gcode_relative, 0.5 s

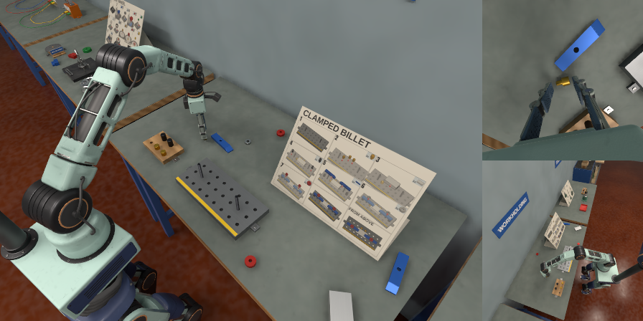R 630 115 44, 1 0 -100, -74 -67 -1, 48. Base. Camera -47 -609 869, 54 43 -73, 56 -82 -7

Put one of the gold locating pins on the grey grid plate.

G91 G1 X-0.1 Y0.4 Z-11.7
